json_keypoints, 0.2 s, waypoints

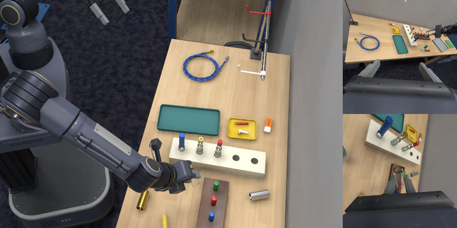R 516 -518 135, 63 21 -75, 77 -7 63, 24. L 391 53 287, 45 -65 -61, -64 -71 28, 110. Camera 352 -993 1135, 13 57 -81, 98 -22 0
{"right": {"points": [440.6, -542.8, 224.3, 499.4, -516.3, 120.7, 533.4, -519.5, 148.6]}, "left": {"points": [337.3, 131.0, 360.4, 349.2, 6.8, 305.1, 432.8, 99.3, 268.2]}}

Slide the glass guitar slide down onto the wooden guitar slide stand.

{"right": {"points": [440.3, -552.5, 198.4, 527.5, -522.1, 119.8, 546.3, -543.3, 140.1]}, "left": {"points": [337.8, 131.5, 359.9, 349.8, 7.3, 304.7, 433.4, 99.8, 267.9]}}
